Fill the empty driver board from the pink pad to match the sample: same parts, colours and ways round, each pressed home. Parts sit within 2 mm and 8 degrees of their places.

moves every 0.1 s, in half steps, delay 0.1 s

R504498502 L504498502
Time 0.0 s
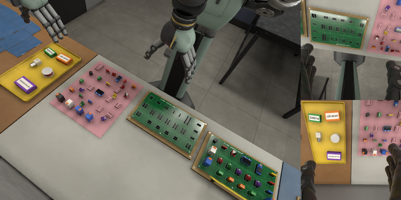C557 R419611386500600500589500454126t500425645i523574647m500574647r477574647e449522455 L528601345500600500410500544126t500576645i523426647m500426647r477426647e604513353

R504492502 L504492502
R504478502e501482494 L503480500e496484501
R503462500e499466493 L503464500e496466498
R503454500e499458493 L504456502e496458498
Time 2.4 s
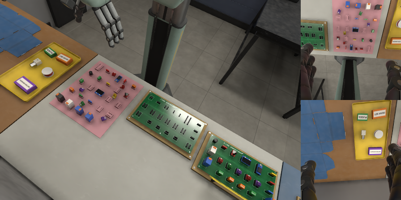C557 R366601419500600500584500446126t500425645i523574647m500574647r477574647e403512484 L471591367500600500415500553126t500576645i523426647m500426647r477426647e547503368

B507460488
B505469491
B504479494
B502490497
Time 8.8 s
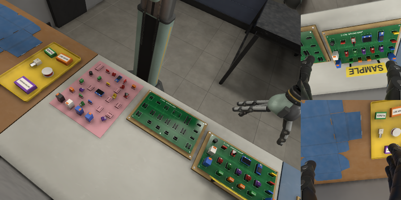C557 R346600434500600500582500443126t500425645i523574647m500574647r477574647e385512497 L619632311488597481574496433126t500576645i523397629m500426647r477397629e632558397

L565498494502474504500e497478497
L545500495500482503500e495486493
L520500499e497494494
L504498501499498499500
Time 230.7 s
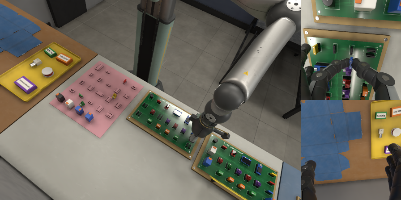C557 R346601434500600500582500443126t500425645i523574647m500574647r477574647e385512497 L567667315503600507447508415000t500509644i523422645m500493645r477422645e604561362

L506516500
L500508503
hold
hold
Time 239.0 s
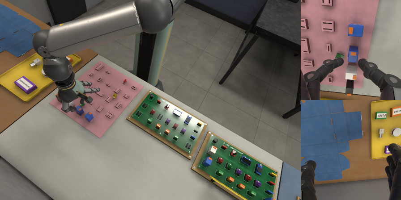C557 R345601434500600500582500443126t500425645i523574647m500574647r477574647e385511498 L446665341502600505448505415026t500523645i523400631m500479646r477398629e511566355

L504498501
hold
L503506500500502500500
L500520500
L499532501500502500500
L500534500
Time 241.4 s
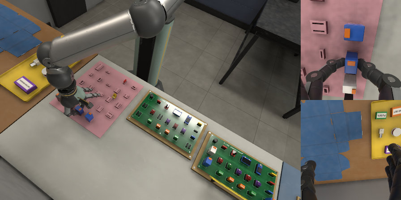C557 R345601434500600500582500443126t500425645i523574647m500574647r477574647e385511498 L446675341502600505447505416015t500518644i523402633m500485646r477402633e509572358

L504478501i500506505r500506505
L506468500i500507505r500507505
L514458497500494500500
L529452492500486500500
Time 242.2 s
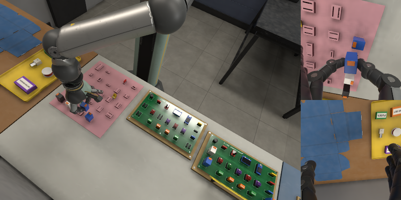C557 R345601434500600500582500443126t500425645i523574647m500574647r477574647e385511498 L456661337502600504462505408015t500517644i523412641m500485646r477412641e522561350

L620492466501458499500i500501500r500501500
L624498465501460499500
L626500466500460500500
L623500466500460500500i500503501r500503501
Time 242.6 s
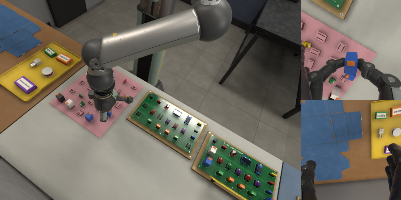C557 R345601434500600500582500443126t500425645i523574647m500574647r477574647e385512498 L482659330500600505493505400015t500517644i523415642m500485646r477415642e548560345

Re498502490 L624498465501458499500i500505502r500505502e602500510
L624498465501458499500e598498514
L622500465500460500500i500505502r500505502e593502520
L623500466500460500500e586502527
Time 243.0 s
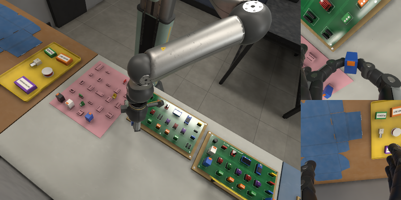C557 R345601434500600500582500443126t500425645i523574647m500574647r477574647e385512498 L509659322498600505524506403015t500517644i523419643m500485646r477419643e572560347

L622498465500460500500
L622500465500460500500
L619500468501458499500
L612500470501460499500
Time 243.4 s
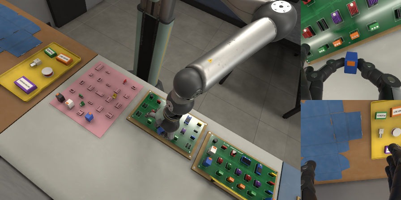C557 R345601434500600500582500443126t500425645i523574647m500574647r477574647e385512498 L535660314496600505552506415015t500517644i523422645m500485646r477422645e592561354

L602504471499460499500
L590510476499458499500
L571518481500462500500
L546524488500472500500
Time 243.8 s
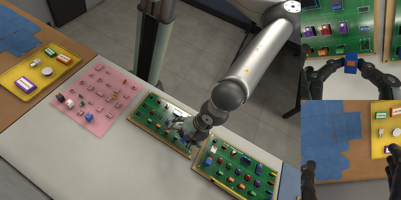C557 R345601434500600500582500443126t500425645i523574647m500574647r477574647e385512498 L558661307495600504576507435015t500517644i523422645m500485646r477422645e602563360

L524526495499482499500
L508522500499492499500
L500512503
hold
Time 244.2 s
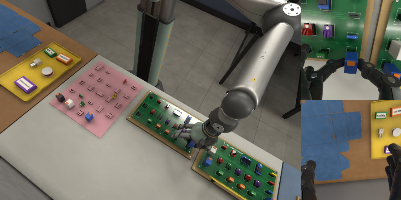C557 R345601434500600500582500443126t500425645i523574647m500574647r477574647e385512497 L564667305494600503585507447015t500517644i523422645m500485646r477422645e603565361

L500498503
hold
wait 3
L497496503
hold
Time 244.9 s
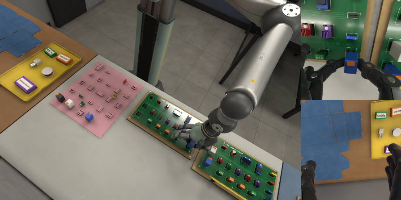C557 R345601434500600500582500443126t500425645i523574647m500574647r477574647e385512497 L564668305494600503585506447015t500517644i523422645m500485646r477422645e603565361

hold
L500498503
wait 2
L497496503499498501500
hold
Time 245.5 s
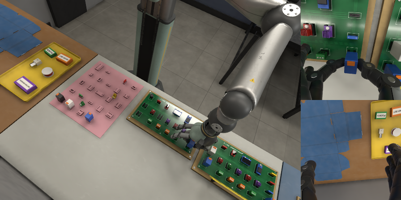C557 R345601434500600500582500443126t500425645i523574647m500574647r477574647e385512497 L564667305494600503585506447015t500517644i523422645m500485646r477422645e603565361

L497500503
L499506501
L500510503
L500510503
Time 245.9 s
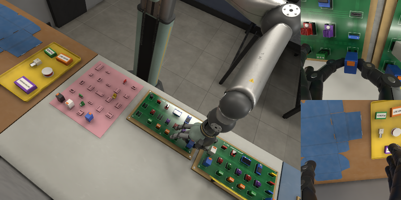C557 R345601434500600500582500443126t500425645i523574647m500574647r477574647e385512497 L564668305494600502585507448015t500517644i523422645m500485646r477422645e603565361

L502510504
L502514504
L502518504
L502520507e491498492
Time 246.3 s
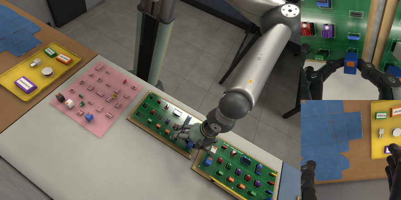C557 R345601434500600500582500443126t500425645i523574647m500574647r477574647e385512497 L564669305494600502585507448014t500517644i523422645m500485646r477422645e603566361

L502522507e491500495
L502520507
L503524508503500500500
L501498501
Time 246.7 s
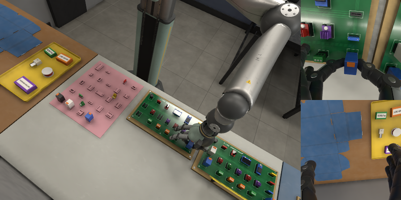C557 R345601434500600500582500443126t500425645i523574647m500574647r477574647e385512497 L564671305493600501585506448014t500517643i523422645m500486645r477422645e603565361

L501498501501500499500
hold
L500500503499500501500
hold
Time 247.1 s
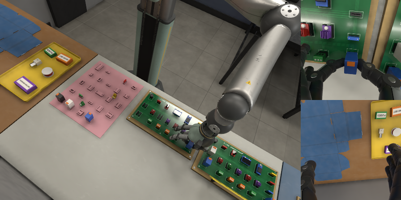C557 R345601434500600500582500443126t500425645i523574647m500574647r477574647e385512497 L564670305494600502585506448014t500517644i523422645m500485645r477422645e602565361

hold
L499502504t500489496m500516493
Lt500501500m500501500
Lm500499500
hold
L500500503t500500499m500499500
L500496503t500501500m500499500
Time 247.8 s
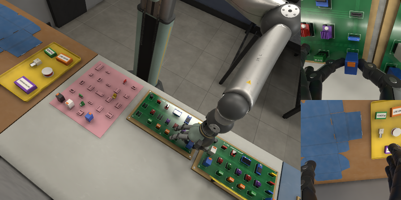C557 R345601434500600500582500443126t500425645i523574647m500574647r477574647e385512497 L564670305494600502585507448018t500520644i523422645m500484646r477422645e603565361

L500490503t500502500m500498500
L500484503t500502500m500498500
L500474503
L499464504501500499500
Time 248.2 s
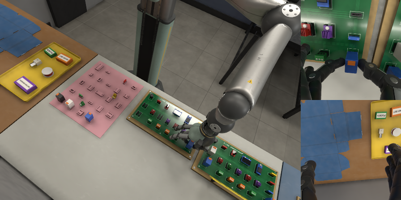C557 R345601434500600500582500443126t500425645i523574647m500574647r477574647e385512497 L564669305493600502585507448021t500521644i523422645m500482646r477422645e603565361

L489454506i500489494m500498500r500489494
L474450511t500501501i500486492m500497501r500486492
L449460521500502500500i500482490r500482490
L422470532500504500500t500501501i500486491r500486491
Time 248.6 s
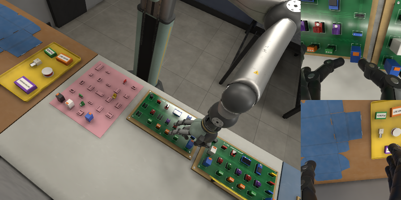C557 R346601434500600500582500443126t500425645i523574647m500574647r477574647e385512497 L561660307494600503585507448024t500522644i523414641m500480646r477414641e604563362

L401482540500506500500i500490492r500489492e466490475
L392492544501508501500i500495495m500499500e452490470
L385496546501508501500
L387498546500508500500i500498498
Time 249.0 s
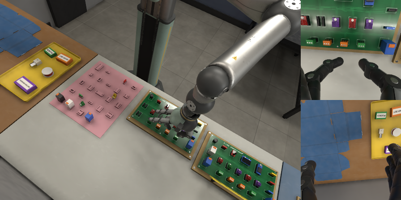C557 R345601434500600500582500443126t500425645i523574647m500574647r477574647e385512497 L541656314494600503583507445027t500523645i523402634m500479647r477400632e598561358

L386498547501508501500r500499499
L389496545501508501500r500499499
L387498546501508501500e414498470
L387498546500508503500e414496473
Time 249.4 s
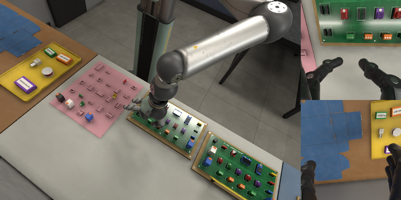C557 R345601434500600500582500443126t500425645i523574647m500574647r477574647e385512497 L519656323494600504580507441028t500523645i523404635m500478647r477398630e584561351

L389496545499508501500
L387496546500508500500r500498498
L387498546501508501500
L390498546501508501500e391484495
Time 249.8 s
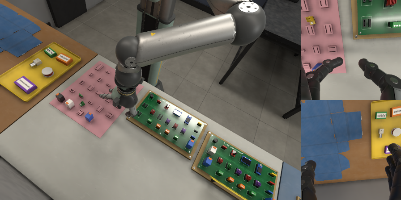C557 R345601434500600500582500443126t500425645i523574647m500574647r477574647e385512498 L491656334494600504576507435028t500523645i523404635m500478647r477399630e563561346

L389498547500508503500e390480502
L387498546499508501500e387494508
L399508543500508500500e394510515
L400514538501508501500
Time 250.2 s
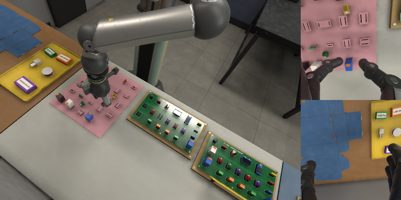C557 R345601434500600500582500443126t500425645i523574647m500574647r477574647e384512498 L469656342494600505572508431028t500523645i523404635m500478647r477399631e540559346

L421532533501508501500
L442540525500508503500
L470544515499506501500
L489538506499504501500
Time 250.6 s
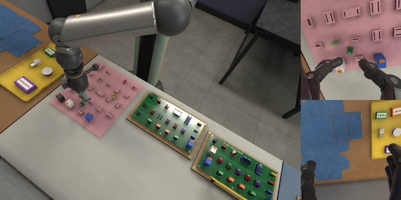C557 R345601434500600500582500443126t500425645i523574647m500574647r477574647e385512498 L449661350495600506568508427028t500523645i523404635m500478647r477399631e521564351

L499528501
L501520501
hold
hold
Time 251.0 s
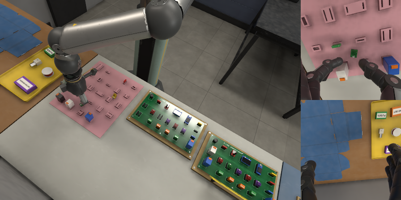C557 R345601434500600500582500443126t500425645i523574647m500574647r477574647e385512498 L446668351494600506566508425028t500523645i523404635m500478647r477399631e518568352

L503498500
hold
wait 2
L504498501
L507500501
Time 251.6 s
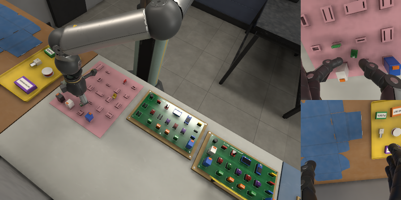C557 R345601434500600500582500443126t500425645i523574647m500574647r477574647e385512498 L446669351494600506566508425028t500523645i523404635m500478647r477399631e518568352

hold
hold
L503498500
hold
L503504500500502500500t500497500i500493494m500504500r500498498
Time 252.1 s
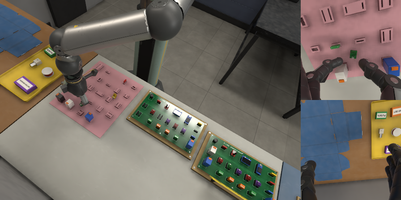C557 R345601434500600500582500443126t500425645i523574647m500574647r477574647e385512498 L446669351494600506566508425028t500523645i523404635m500478647r477399631e519568352

L503516497500506500500t500496500m500505500
L503524497t500496500m500505500
L503526497499502499500t500498500m500504499r500498498
L503522500t500492497i500499499m500513495r500501500
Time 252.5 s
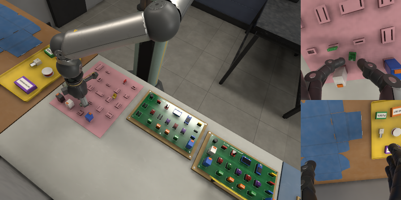C557 R345601434500600500582500443126t500425645i523574647m500574647r477574647e385512498 L446673351495600506564508424020t500520645i523400631m500482647r477399631e518570353

L503518500t500498500i500498498m500501500r500498498
L503510500t500495499i500499499m500507498r500498498
Lt500502502i500496497m500494503r500497498
L503500503
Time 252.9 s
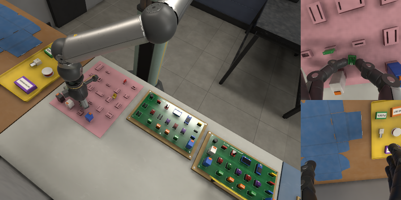C557 R345601434500600500582500443126t500425645i523574647m500574647r477574647e385512498 L446677350495600506564507423010t500516644i523400632m500488645r477402633e516572354

Li500497497r500496496
Lt500501500i500499499m500498500
Lt500496500m500504500
L503498500t500494500m500506500
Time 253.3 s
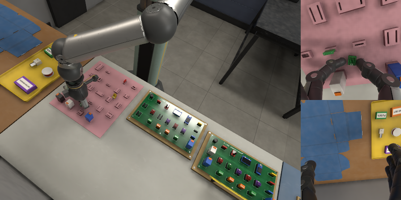C557 R345601434500600500582500443126t500425645i523574647m500574647r477574647e385512498 L446677351495600506564507423017t500518645i523397629m500483647r477399630e516573354

hold
Lt500494500m500506500
Lt500496498m500507497r500500501
Lt500488494i500505504m500520490r500504503
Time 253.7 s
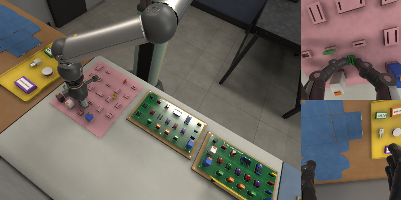C557 R345601434500600500582500443126t500425645i523574647m500574647r477574647e385512498 L446677350495600506564507423009t500514646i523397629m500487648r477398629e516572354

Lt500481490i500506505m500530482r500506505
Lt500479489i500506505m500532481r500506505
L503496500t500479489i500506505r500506505
L503490500i500506505r500506505
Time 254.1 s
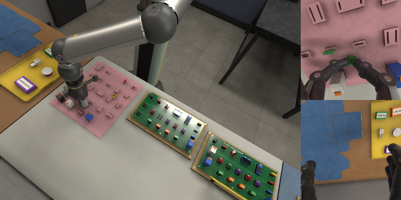C557 R345601434500600500582500443126t500425645i523574647m500574647r477574647e385512498 L446677350495600506564507423006t500513644i523403634m500489646r477403633e516572354

L504480501i500507505r500507505
L507470501i500507505r500507504
L517462499501512501500r500507504
L531456496501532501500i500505503r500507504e521462486
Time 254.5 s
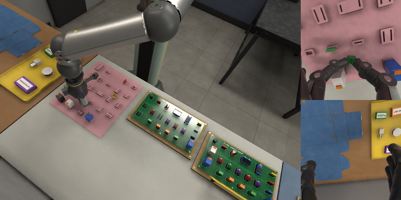C557 R345601434500600500582500443126t500425645i523574647m500574647r477574647e385512498 L447672350495600506563507423005t500512644i523410639m500489646r477411639e518570353

L551460492500554500500i500503502r500507504e529452486
L572464490499576501500r500507504
L592474489499588501500i500502501r500507503
L607484487500592500500i500501500
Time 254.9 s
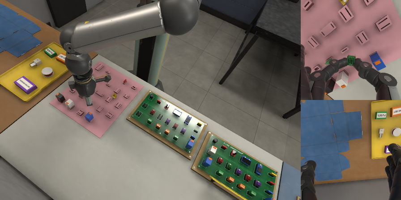C557 R345601434500600500582500443126t500425645i523574647m500574647r477574647e384511498 L459664349497600507522507403005t500512644i523414642m500489646r477419643e526561349

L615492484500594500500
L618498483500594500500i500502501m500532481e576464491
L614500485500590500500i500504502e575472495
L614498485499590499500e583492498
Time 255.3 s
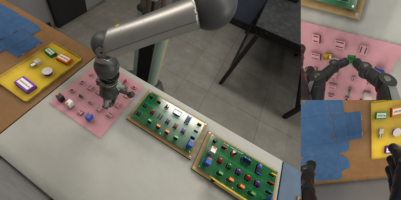C557 R345601434500600500582500443126t500425645i523574647m500574647r477574647e384512498 L484663345502600506454506411005t500512644i523416642m500489646r477423645e544552346

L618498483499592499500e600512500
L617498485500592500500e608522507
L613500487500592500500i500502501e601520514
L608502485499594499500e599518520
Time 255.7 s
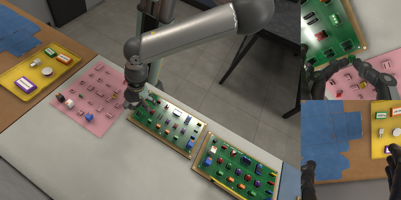C557 R345601434500600500582500443126t500425645i523574647m500574647r477574647e385512498 L509663341505600503408506461000t500509643i523419644m500497643r477423645e566553346

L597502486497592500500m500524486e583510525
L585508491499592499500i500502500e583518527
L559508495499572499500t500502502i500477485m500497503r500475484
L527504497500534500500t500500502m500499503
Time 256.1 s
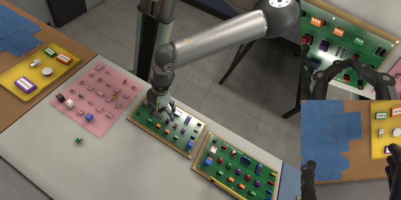C557 R345601434500600500582500443126t500425645i523574647m500574647r477574647e384512498 L529665338505600498404506527000t500508643i523421645m500497644r477422645e587557352

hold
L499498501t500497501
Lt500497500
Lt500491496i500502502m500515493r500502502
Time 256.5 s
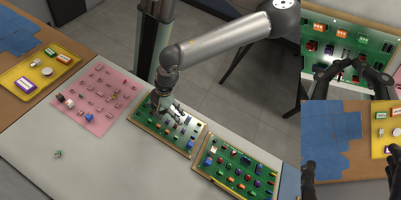C557 R345601434500600500582500443126t500425645i523574647m500574647r477574647e384512497 L531665338505600497407506535000t500510645i523398630m500494647r477398630e590558354

Lt500485492i500506505m500524487r500504504
L501494501t500489494m500519490r500504503
L501488501t500501498i500501501m500503496r500501500
L499480501499500501500t500513500i500496496m500486500r500497497
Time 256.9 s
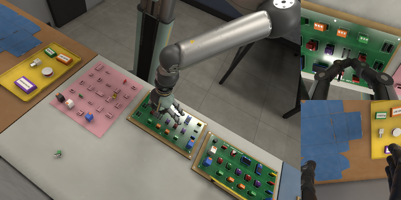C557 R345601434500600500582500443126t500425645i523574647m500574647r477574647e384512498 L531664338505600497407506535000t500508644i523403634m500496646r477402633e590558354

L497472500497502503500t500516500i500495495m500481500
L490460496496502504500r500498499
L477450493495502506500i500498498m500490501r500498499
L457450485495502506500i500498498
